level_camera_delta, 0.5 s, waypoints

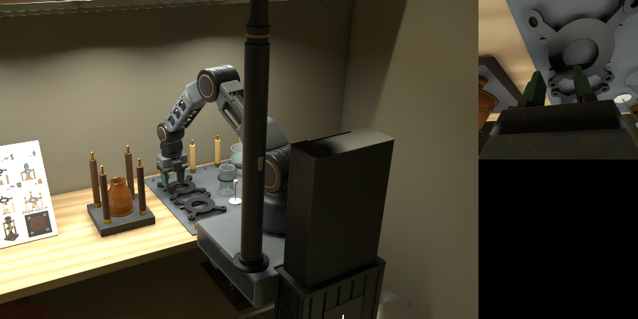R -221 816 1615, 0 100 0, 85 0 52, 47. Base. Camera 880, 1 41 91, 100 -2 0

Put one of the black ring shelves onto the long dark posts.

R495510515501500500500 B500500500
